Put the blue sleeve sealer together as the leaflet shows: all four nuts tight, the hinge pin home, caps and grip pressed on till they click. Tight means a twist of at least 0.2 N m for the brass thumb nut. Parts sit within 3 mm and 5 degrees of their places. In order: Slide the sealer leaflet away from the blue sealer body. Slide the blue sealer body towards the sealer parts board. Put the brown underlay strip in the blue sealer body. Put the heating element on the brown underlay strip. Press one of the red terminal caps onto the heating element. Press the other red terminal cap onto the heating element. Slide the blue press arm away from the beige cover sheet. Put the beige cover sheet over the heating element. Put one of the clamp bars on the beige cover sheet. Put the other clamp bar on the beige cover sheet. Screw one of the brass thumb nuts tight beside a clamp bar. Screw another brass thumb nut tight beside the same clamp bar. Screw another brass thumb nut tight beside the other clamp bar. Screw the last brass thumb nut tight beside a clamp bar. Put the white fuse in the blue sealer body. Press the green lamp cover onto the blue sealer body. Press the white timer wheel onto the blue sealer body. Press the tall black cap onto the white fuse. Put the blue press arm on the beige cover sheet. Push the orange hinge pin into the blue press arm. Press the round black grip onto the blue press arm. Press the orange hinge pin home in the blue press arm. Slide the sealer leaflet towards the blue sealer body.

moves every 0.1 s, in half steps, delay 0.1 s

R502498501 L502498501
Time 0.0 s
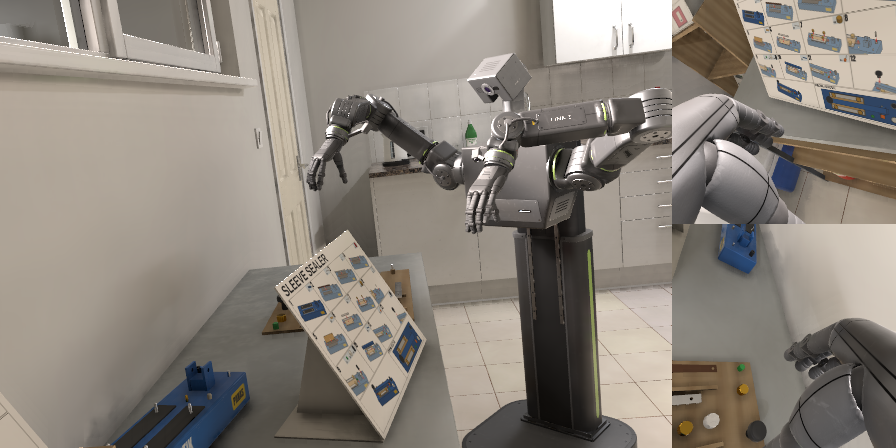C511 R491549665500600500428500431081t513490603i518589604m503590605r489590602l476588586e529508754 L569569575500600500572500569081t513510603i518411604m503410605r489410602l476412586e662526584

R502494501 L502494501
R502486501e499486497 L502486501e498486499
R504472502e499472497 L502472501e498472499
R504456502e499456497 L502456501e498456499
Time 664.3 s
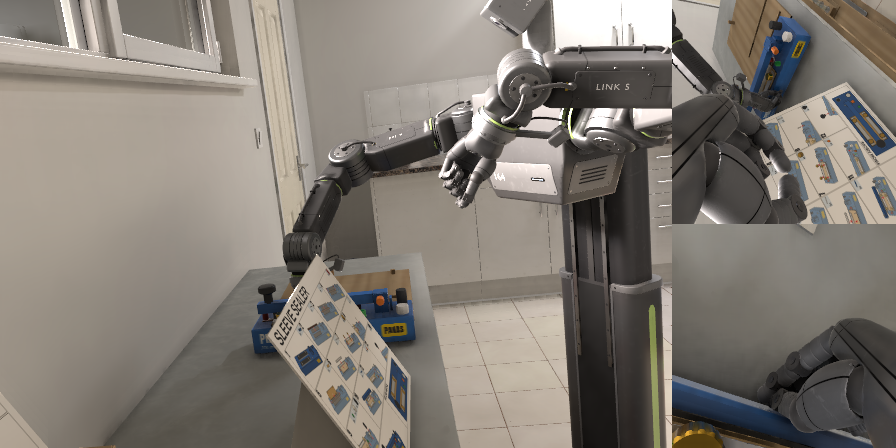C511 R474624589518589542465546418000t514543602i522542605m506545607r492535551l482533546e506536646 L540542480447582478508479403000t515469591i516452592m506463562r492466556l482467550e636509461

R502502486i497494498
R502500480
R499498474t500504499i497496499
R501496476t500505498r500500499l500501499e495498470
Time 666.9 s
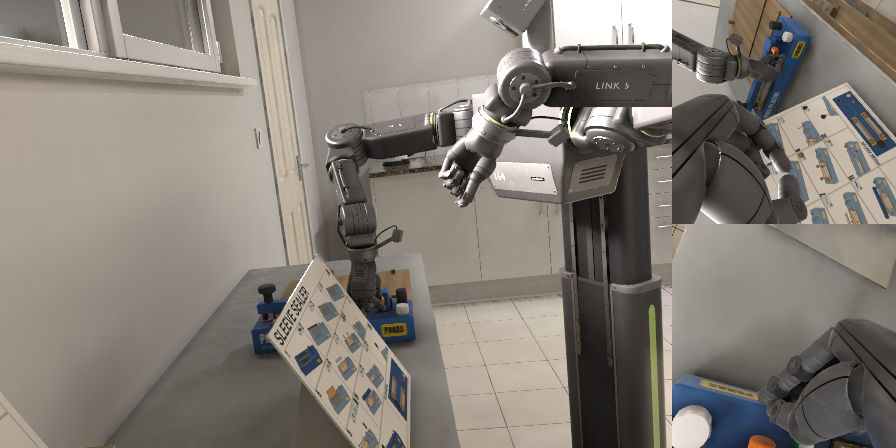C511 R510610584527581552463559428000t512538601i521542605m504542605r492535551l482534546e505525645 L540542480447582478508479403000t515469591i516452592m506463562r492466556l482467550e636509461

R502498516
R502498516i500499500
R504498514
R504500514
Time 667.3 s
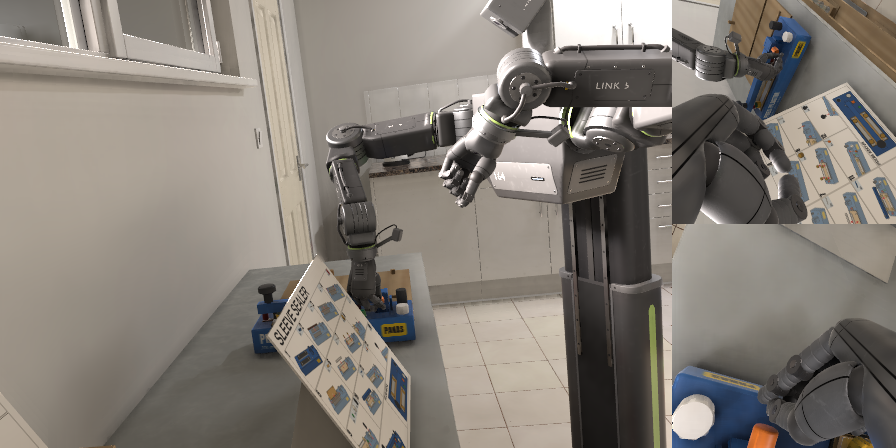C511 R510610587527581552463559428000t512538601i522542605m504542605r492535551l482534546e505525647 L540542480447582478508479403000t515469591i516452592m506463562r492466556l482467550e636509461

R504500516
R502500516i499499500
R502500514
R501500512
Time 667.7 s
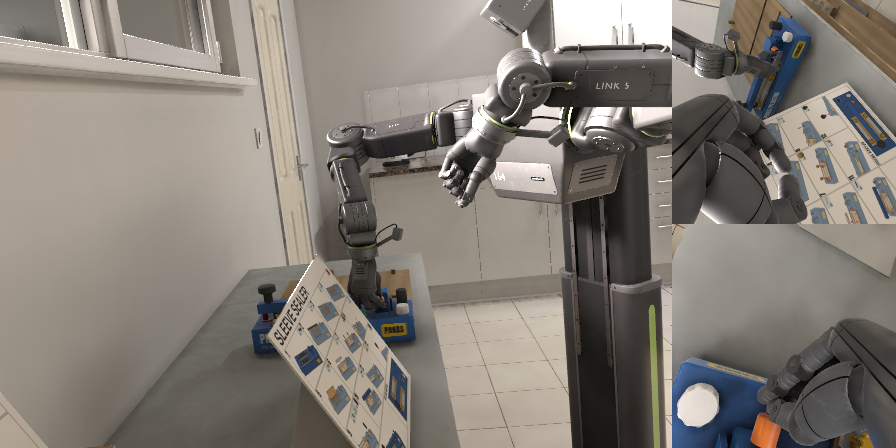C511 R510610589527581552463559428000t512538601i521542605m504542605r492535551l482534546e506525650 L540542480447582478508479403000t515469591i516452592m506463562r492466556l482467550e636509461

R503498510
R503498508
Rt499499501
Rt500501500i499498499m500498499
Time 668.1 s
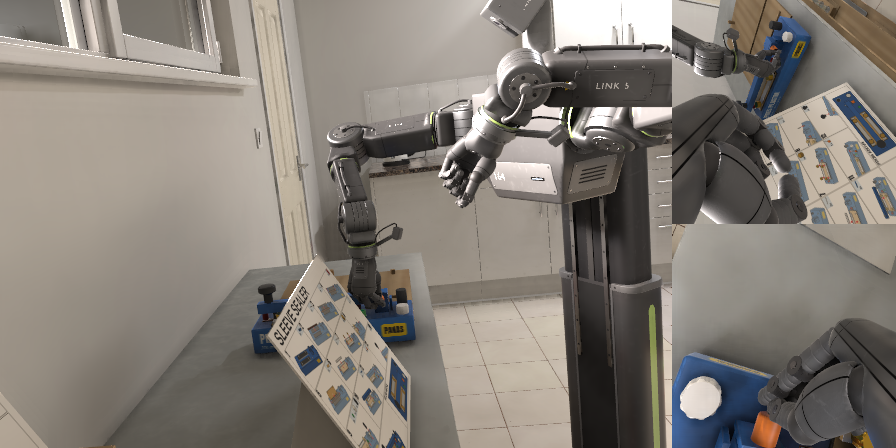C511 R511610590527581552463559428000t512538601i521541605m504542605r492535551l482534546e506525651 L540542480447582478508479403000t515469591i516452592m506463562r492466556l482467550e636509461

Rt500506498i498495498m500495498
Rt501509497i498494497m500493497r500500498l500500499
Rt501509497i497493497m500492497l500500498
R500500500t502509497
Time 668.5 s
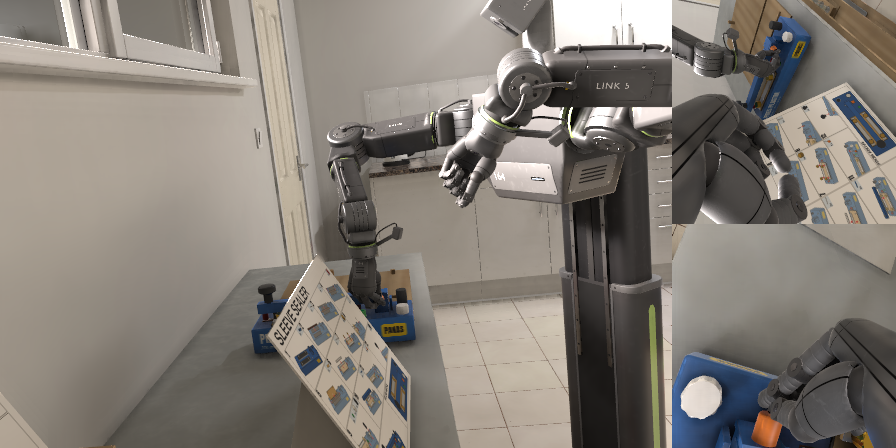C511 R511610590527581552463559428000t512539602i520539604m504541605r492535550l482534545e506525651 L541542480447582478508479403000t515469591i516452592m506463562r492466556l482467550e636509461

R501500494t502509497m500492496r500501498l500501498
R500500486t502510497m501492496
R500500480i498494498
R499500474t503510496i498496498m501495496
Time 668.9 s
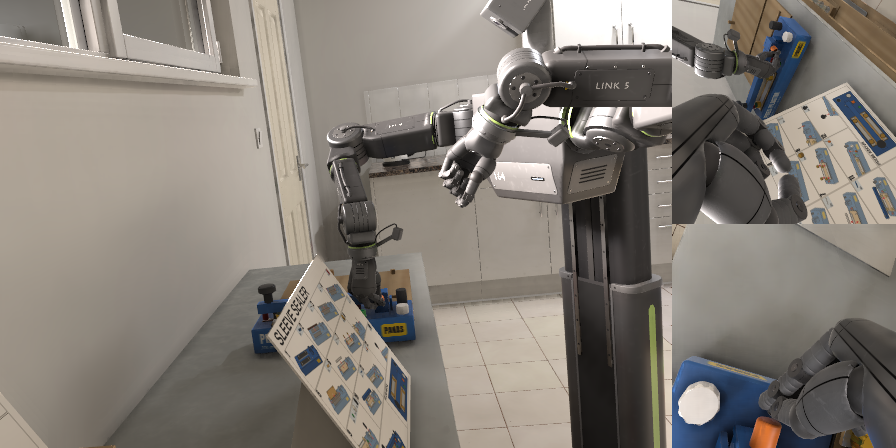C511 R511610588527581552463559428000t512539603i519538604m504540605r492536548l482535543e506525650 L540542480447582478508479403000t515469591i516452592m506463562r492466556l482467550e636509461

R499498470t501505498i499499499m499497497
R497496472498504500500t501502499i499500500m499499498l500500501
R496490480494510499500t501491501i501508501m501508500r500499503
R492484487490518497500t500479502i500518501m501516500l500499504
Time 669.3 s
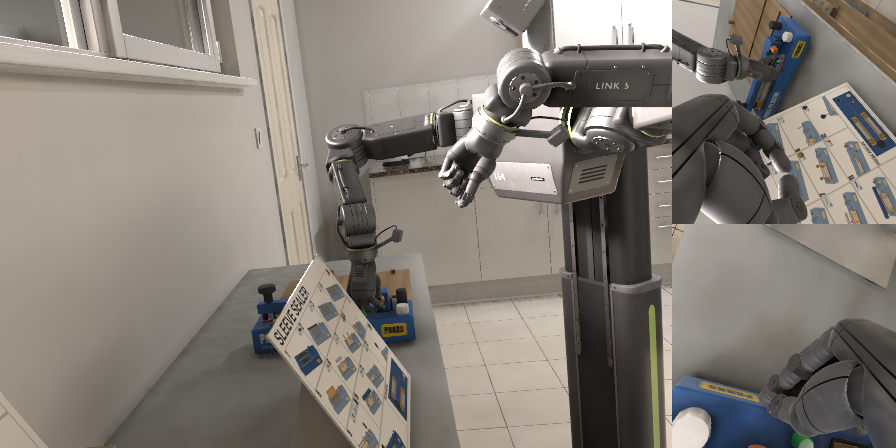C511 R510609583528581552463559428000t512540602i520542605m505542605r492536548l482535543e505526645 L540542480447582478508479403000t515469591i516452592m506463562r492466556l482467550e636509461

R491478489485528496500t500475502i501518500m501520500r500498506e504494516
R488474485483534494500i500517499m500516500l500499503e502492520 Le494502499
R488472483481538494500r500499504
R486472482481540492500l501499503
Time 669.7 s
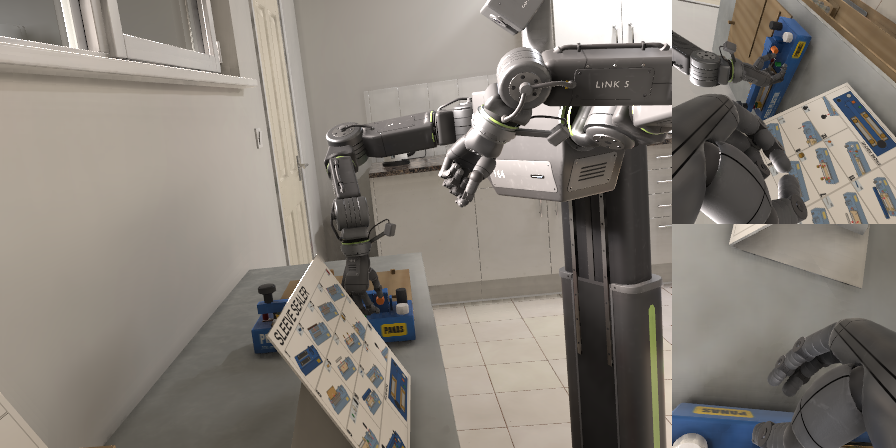C511 R508606580537584540453554431032t512517604i521561605m505562605r492534553l481534547e505525647 L540542481447582478508479403000t515469591i516452592m506463562r492466556l482467550e636508461

R486468482479540492500r500500502
R486470482479540492500
R488472483479540492500
R488470481479540494500
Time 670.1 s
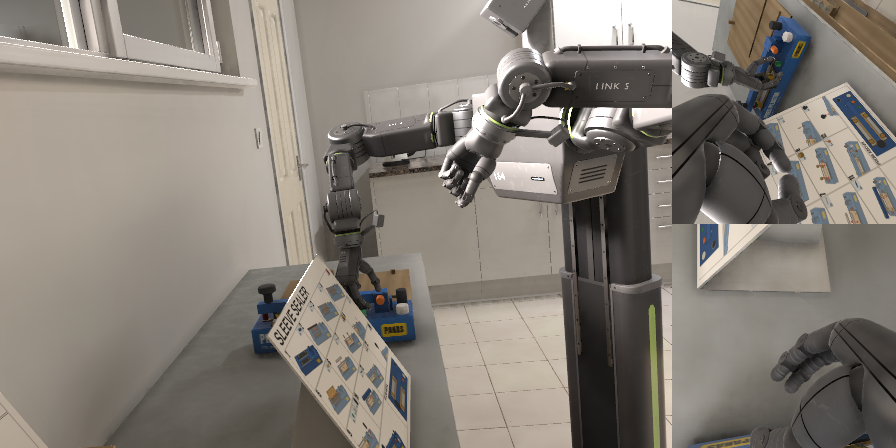C511 R506601576548585519439549438036t513515604i520564605m505564605r492534556l482533550e506525652 L540542480447582478508479403000t515469591i516452592m506463562r492466556l482467550e636510461

R488472481481540494500
R488472481481540492500
R488474481481540492500
R488474479479540492500e506498517
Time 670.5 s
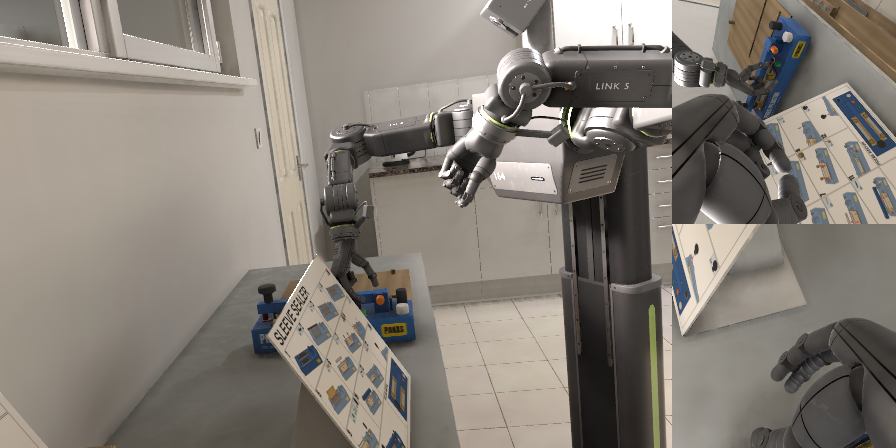C511 R504596572554584497427545449036t513515604i520564605m505564605r492534556l482533550e508525656 L540542480447582478508479403000t515469591i516452592m506463562r492466556l482467550e636510461

R486476480479540494500e506500515
R485476478479540492500e503498508
R485478476479540492500
R483480474479540492500
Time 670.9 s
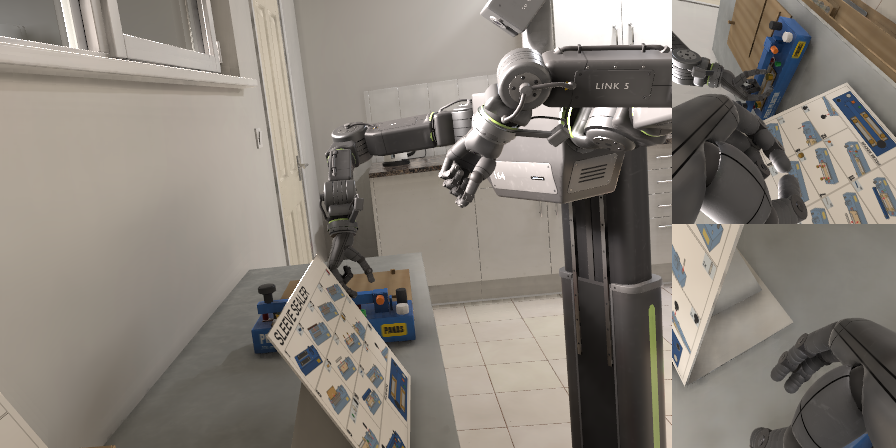C511 R501592567554580474418543462036t513515604i520564605m505564605r492534556l482533550e509525659 L540542480447582478508479403000t515469591i516452592m506463562r492466556l482467550e636509461

R483480474479540494500
R483482472479540494500
R483482472479540492500
R483482472479540492500
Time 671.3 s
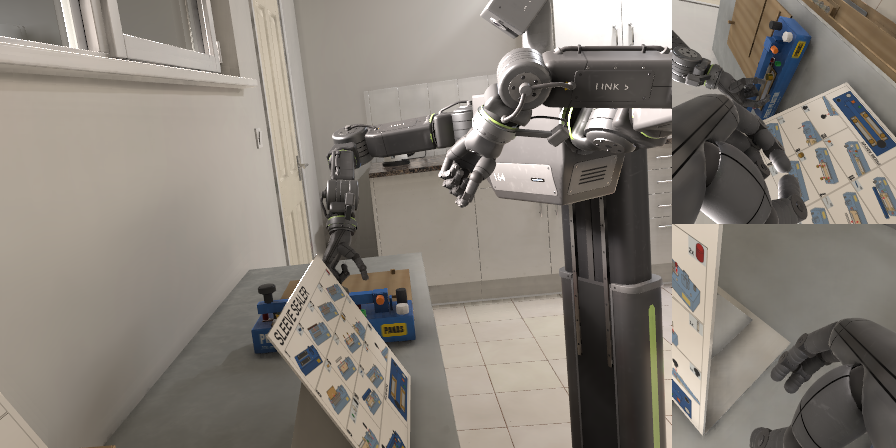C511 R498588561548573452412543477036t513515604i520564605m505564605r492534556l482533550e509526660 L540542480447582478508479403000t515469591i516452592m506463562r492466556l482467550e636510461

R483482472479540492500
R485482472481540494500
R485482472481540494500
R485482472481540494500
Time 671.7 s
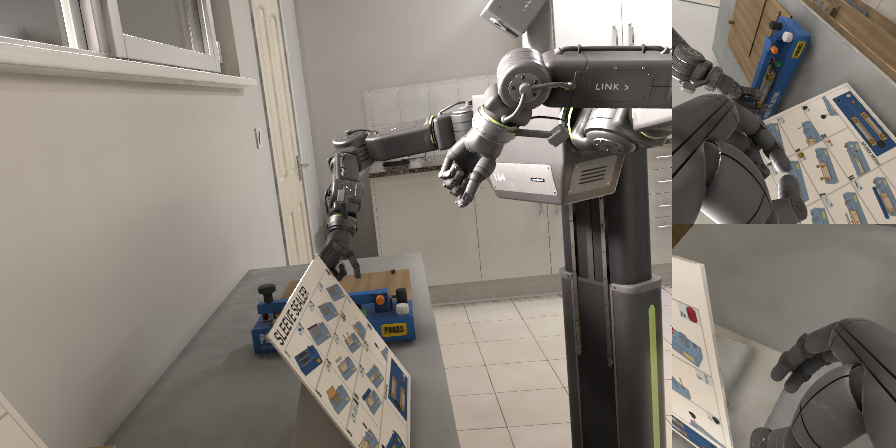C511 R494585555538565433411545493036t513515604i520564605m505564605r492534556l482533550e509529659 L540542480447582478508479403000t515469591i516452592m506463562r492466556l482467550e636510461

R485486474481538494500
R487488477483530494500
R492490485487524495500
R495492491492516497500e499506490
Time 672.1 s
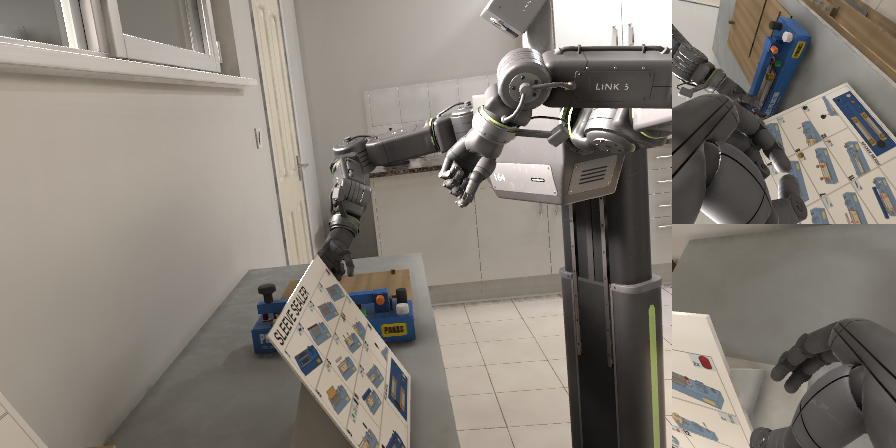C511 R491583550525556421413549507036t513515604i520564605m505564605r492534556l482533550e509533657 L540542480447582478508479403000t515469591i516452592m506463562r492466556l482467550e636510461

Re499502494
hold
hold
hold
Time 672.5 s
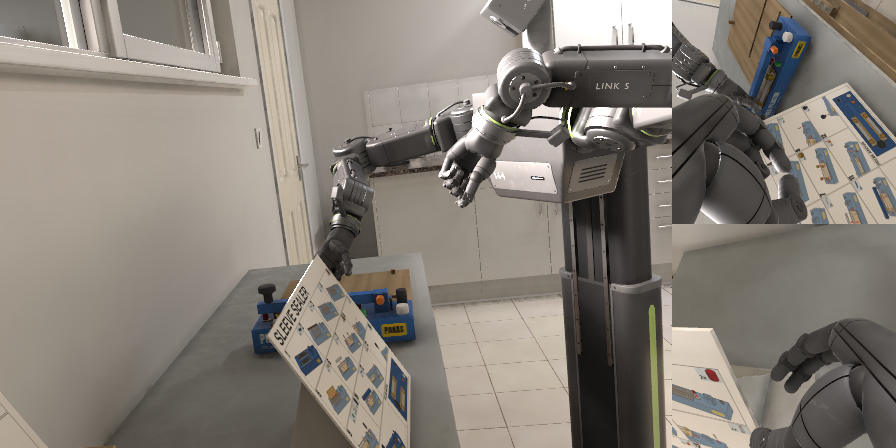C511 R490582549521553418414550511036t513515604i520564605m505564605r492534556l482533550e509534656 L540542480447582478508479403000t515469591i516452592m506463562r492466556l482467550e636509461

R505506491
R510516479
R514528460500498502500
R517534452e490524447
R517532452
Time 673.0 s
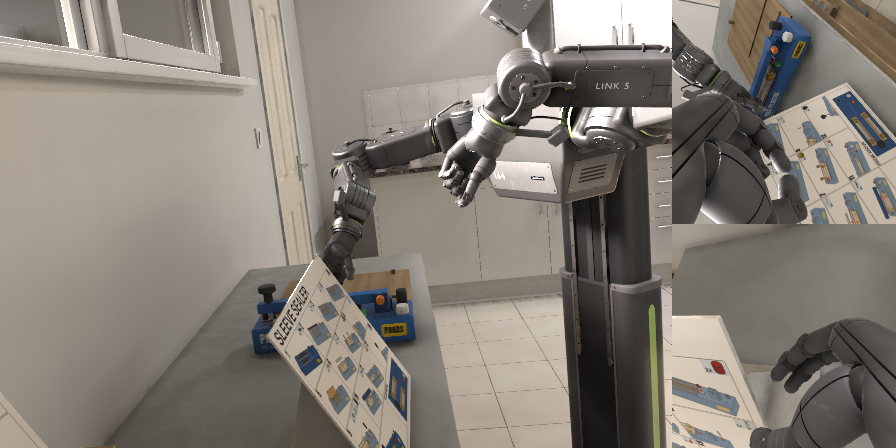C511 R491584546521554418414549510036t513515604i520564605m505564605r492534556l482533550e508536653 L540542480447582478508479403000t515469591i516452592m506463562r492466556l482467550e636509461

R514526462
R510516479
hold
R504500500
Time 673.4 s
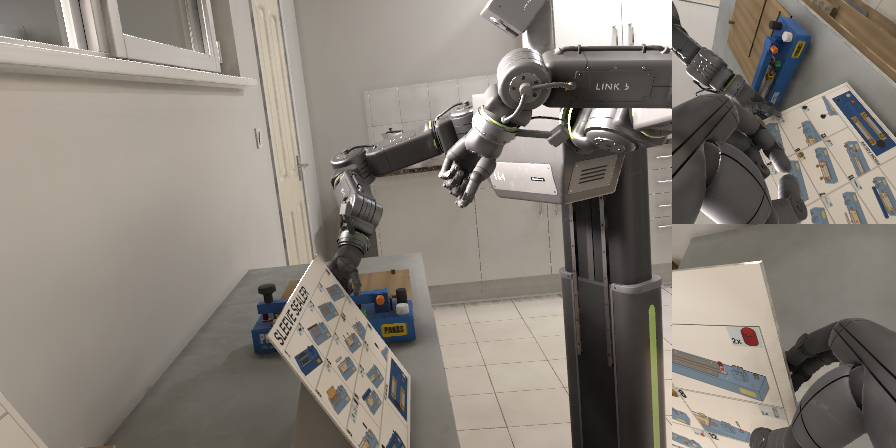C511 R494589538521554418413549510036t513515604i520564605m505564605r492534556l482533550e507540645 L540542480447582478508479403000t515469591i516452592m506463562r492466556l482467550e636510461

R502498502t500503500i499498500m500498500
Rt500505500i499496500m500495500
hold
Rt500504500i500497500m500495500
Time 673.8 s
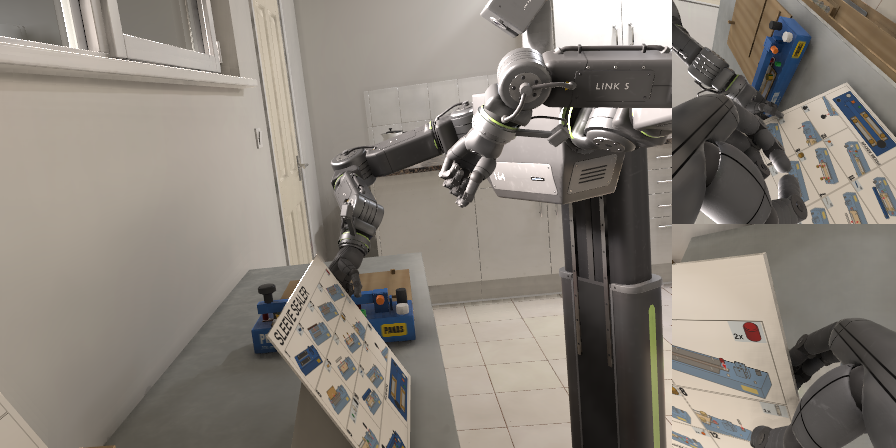C511 R494590538521554418413549510032t513517604i520562605m505562605r492534556l482533550e507540645 L540542480447582478508479403000t515469591i516452592m506463562r492466556l482467550e636510461

Rt500503500i500497500m500495500
Rt500503500i500497500
Rt500503500i500497500m500495500
Rt500503500i500497500m500495500
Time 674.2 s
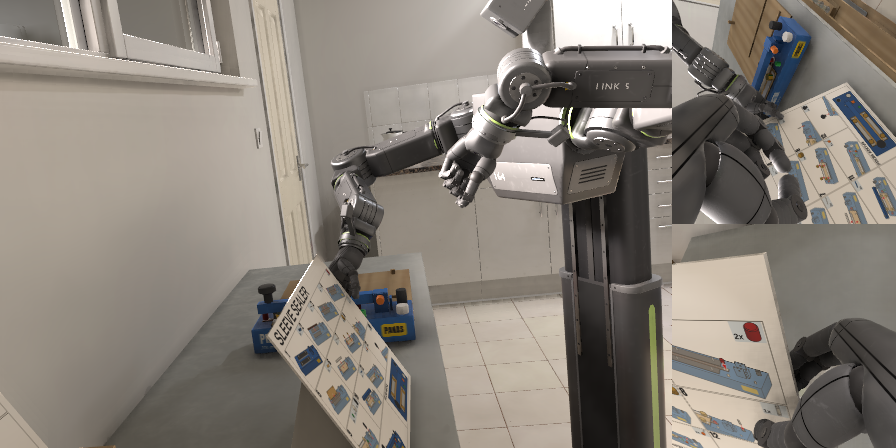C511 R494590538521554418413549510023t513521604i520558605m505556605r492534556l482533550e507540645 L540542480447582478508479403000t515469591i516452592m506463562r492466556l482467550e636510461

Rt500503500i500497500m500495500
Rt500503500i500497500m500495500
Rt500504500i500497500m500495500
Rt500504500i500497500m500495500
